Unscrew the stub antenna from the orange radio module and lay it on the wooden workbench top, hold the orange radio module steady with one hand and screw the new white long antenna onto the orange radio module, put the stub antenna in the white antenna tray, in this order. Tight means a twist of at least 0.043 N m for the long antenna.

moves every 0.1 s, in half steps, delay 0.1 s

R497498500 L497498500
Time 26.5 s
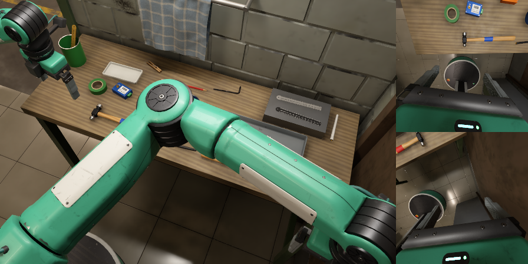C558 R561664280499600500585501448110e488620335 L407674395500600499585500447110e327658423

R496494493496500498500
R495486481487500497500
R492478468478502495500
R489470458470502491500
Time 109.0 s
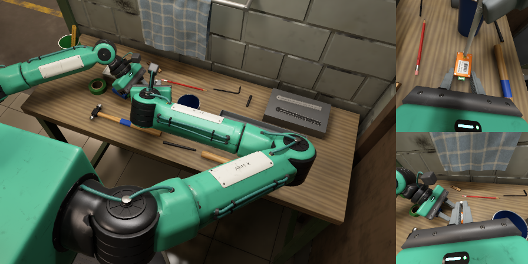C558 R468695418501551586600500499006e554666336 L461724423560574468453500412039e340692407

R503502495
R502504493
R498504494
R495502494
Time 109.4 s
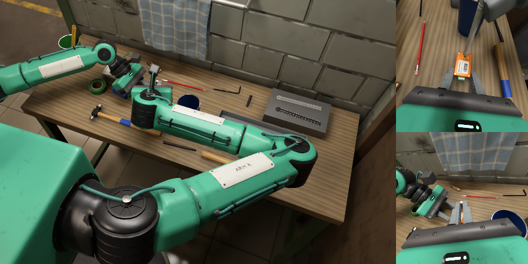C558 R468695418501551586600500499006e554666335 L461724423560574468453500412039e340692407

hold
R496504498
R496504501
hold
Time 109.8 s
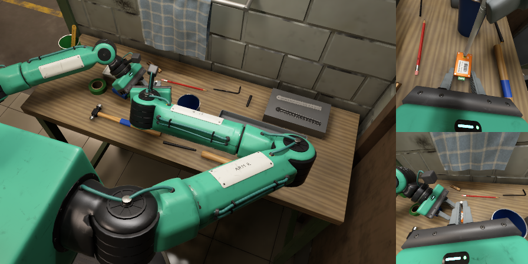C558 R468695417501551586600499499006e554667336 L461724423560574468453500412039e340692407

R498502501
R498502501498502501500
R500502500498504501500
R500502500500500500500
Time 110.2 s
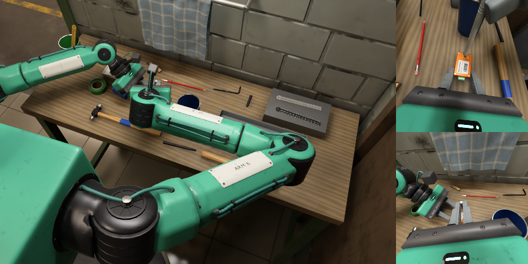C558 R468695418502552586600500498006e553667336 L461724423560574468453500412039e340692407

R497504500500494500500
R496502498500494500500
R499502498
R500502497498504501500
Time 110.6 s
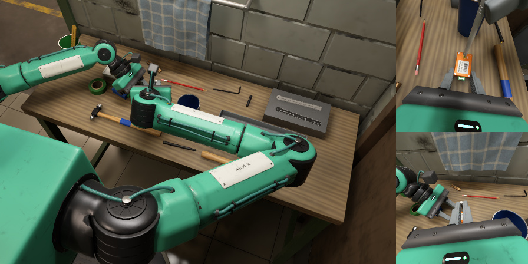C558 R468695418500551586600499500006e554666336 L461724423560574468453500412039e340692407

R500502497498508501500
R499504498499504498500
R497504497499496498500
R497502497498492501500
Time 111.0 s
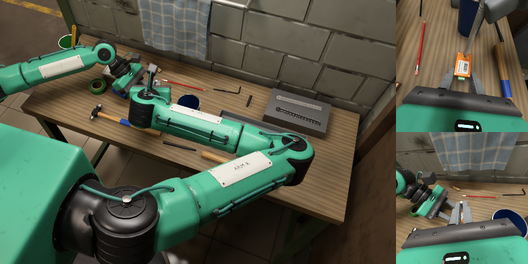C558 R468695418502551586600499498006e553667337 L461724423560574468453500412039e340692407

R500502497
R500502497497502500500
R497502497499508498500
hold
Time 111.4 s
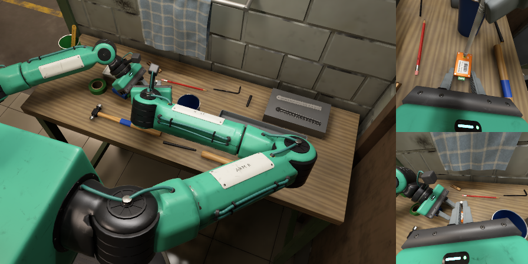C558 R468695418501551586600500499006e554667335 L461724423560574468453500412039e340692407

R496504498498498501500
R496502498498492501500
hold
R498502501498500501500
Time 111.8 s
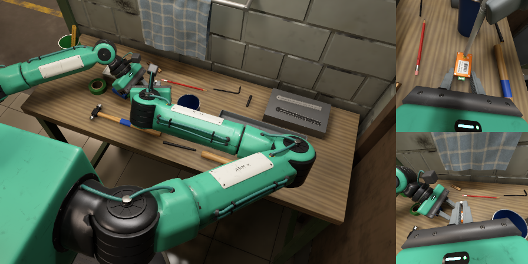C558 R467695418500551586600500500006e554667336 L461724423560574468453500412039e340692407

R498502501498506501500
R500502500500506500500
R498502501500500500500
R498502501500494500500
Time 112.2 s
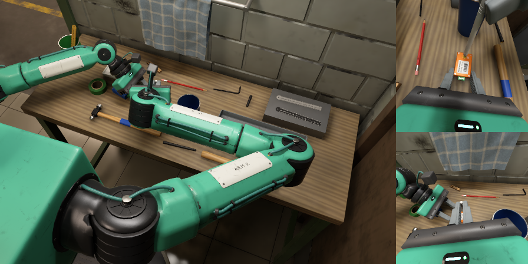C558 R468695418502551586600500498006e553668336 L461724423560574468453500412039e340692407

R500502500500494500500
R502502499500500500500
hold
R499500498499502498500
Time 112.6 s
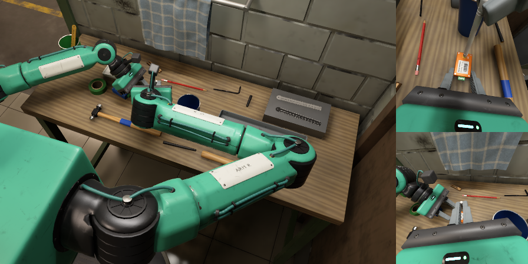C558 R468696418500551586600500500006e554667335 L461724423560574469453500412039e340692407

hold
R499502498
hold
R499504498500500500500
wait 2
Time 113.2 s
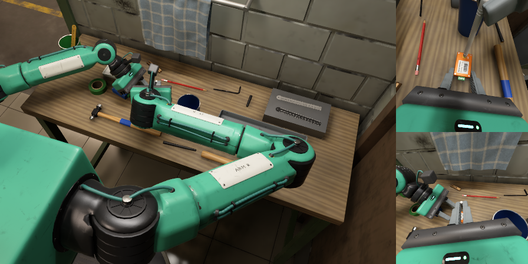C558 R468696418501551586600500499006e554668335 L461724423560574469453500411039e340692407

R499502498500500500500
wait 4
R499500498
hold
R499502498
hold
hold
R496500498
R497502500
R498502501
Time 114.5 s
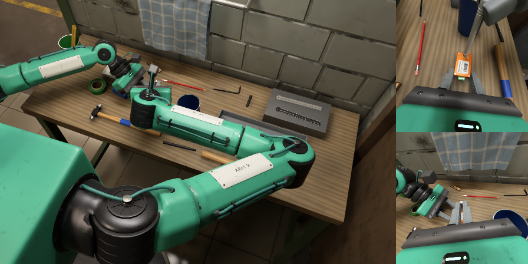C558 R468696418501551586600500499006e554668335 L461724423560574469453500412039e340692407

R501502502
R502502499
R502500496
hold
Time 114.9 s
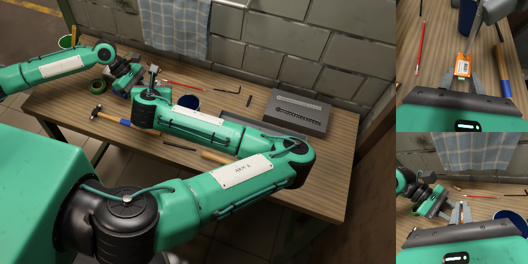C558 R468696418500551586600500500006e554668335 L461724423560574468453500412039e341692407

R499502496
hold
R498502494
hold
R495504497
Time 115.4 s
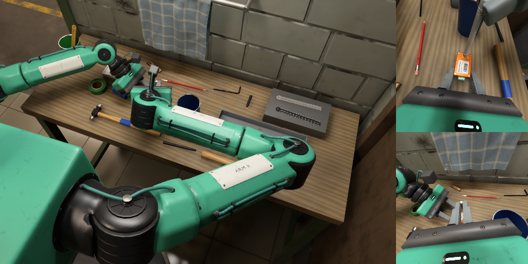C558 R468696418501550586600500499006e554668335 L461724423560574469453500412039e340692407

hold
R494502499
hold
R496502501
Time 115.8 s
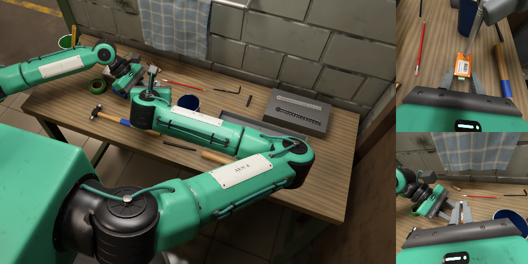C558 R468696418501550586600500499006e553668335 L461724423560574469453500412039e340692407

R494502502
R497502503
hold
R500502503
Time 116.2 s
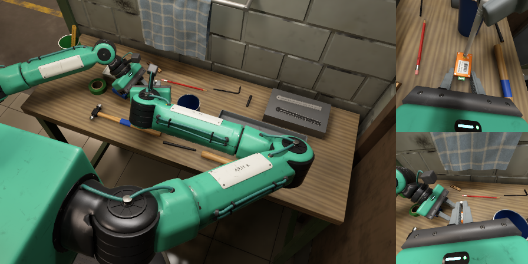C558 R467696418501551586600500499006e553668336 L461724423560574468454500411039e340692407

R501502502
R503502500
hold
R503502497
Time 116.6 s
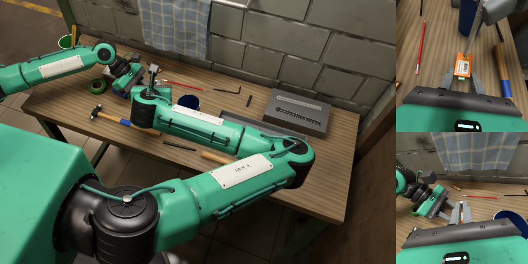C558 R468696418500551586600500500006e554668335 L461724423560574469454500411039e340692407

R505502496
R505502496
R503502495
R501502494
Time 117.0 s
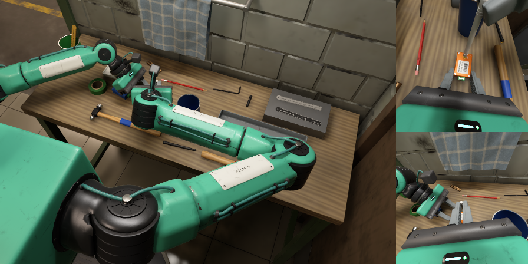C558 R468696418500551586600501500006e554668334 L461724423559574469454500411039e341692407

hold
R498504494
R495504494
hold
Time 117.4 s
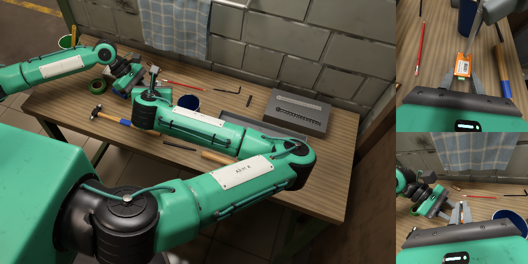C558 R468696418500550587600500500006e554669334 L461724423559574469453500412039e341692407

R493502495
R495504497
R493504498
R493504501
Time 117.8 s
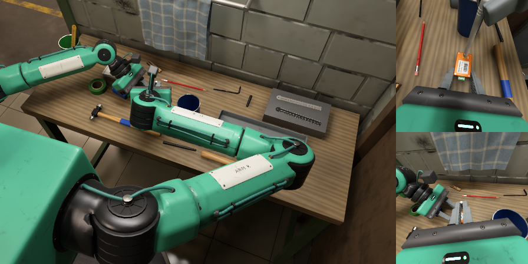C558 R468696418501550586600500499006e553669335 L461724423560574469453501412039e340692407

R493502501
hold
R494502502
R497502503
